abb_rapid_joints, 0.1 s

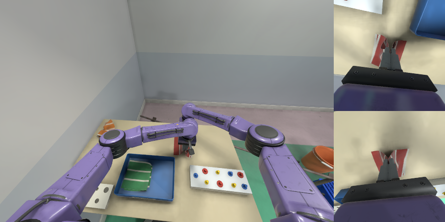R joints 85 19 76 66 -62 -87 -103, 592 -97 896, 0 0 -100, -7 -100 0, 4. L joints 72 1 91 74 -77 -102 101, 475 -90 896, 3 -1 -100, 6 100 -1, 4. Torso joints 816. Base. Head 3 44. Camera 133 4 1536, 72 4 -70, 5 -100 0
T_ROB_R: MoveAbsJ [84.8,18.7,75.8,65.6,-62.4,-87.5,-103.2], vmax, fine, tool0;
T_ROB_R: g_MoveTo 3.9;
T_ROB_L: MoveAbsJ [71.7,1.1,90.7,73.6,-77.5,-101.7,101.5], vmax, fine, tool0;
T_ROB_L: g_MoveTo 4.1;
Set_torso [816.4];
Set_base [0.0,0.0,0.0];
Set_head [3.1,44.0];

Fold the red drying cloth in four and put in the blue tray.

T_ROB_R: MoveAbsJ [88.9,20.5,75.7,69.5,-58.9,-90.6,-96.6], vmax, fine, tool0;
T_ROB_R: g_MoveTo 5.2;
T_ROB_L: MoveAbsJ [74.8,3.4,92.4,78.3,-72.7,-106.6,101.4], vmax, fine, tool0;
T_ROB_L: g_MoveTo 2.8;
